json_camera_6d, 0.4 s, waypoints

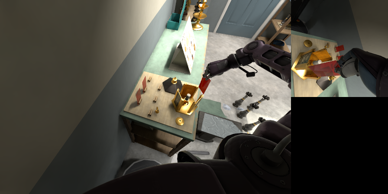R 320 -101 608, -8 25 96, -97 21 -14, 0, tips 13 34 104, 20 42 105, 5 43 105, -9 36 47, -19 35 42. Base. Head -18 56. Camera 718, 0 -56 -83
{"arm": {"position": [0.320, -0.101, 0.608], "rotation": [0.238, 0.945, -0.223, -0.967, 0.211, -0.139], "gripper": 0.000, "thumb": [0.013, 0.034, 0.104], "index": [0.020, 0.042, 0.105], "middle": [0.005, 0.043, 0.105], "ring": [-0.009, 0.036, 0.047], "little": [-0.019, 0.035, 0.042]}, "base": [0.000, 0.000, 0.000], "head": [-0.313, 0.979]}

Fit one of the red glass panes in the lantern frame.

{"arm": {"position": [0.320, -0.097, 0.618], "rotation": [0.230, 0.951, -0.208, -0.970, 0.206, -0.132], "gripper": 0.000, "thumb": [0.019, 0.070, 0.081], "index": [0.014, 0.023, 0.094], "middle": [0.003, 0.025, 0.093], "ring": [-0.008, 0.035, 0.047], "little": [-0.019, 0.035, 0.042]}, "base": [0.000, 0.000, 0.000], "head": [-0.311, 0.979]}
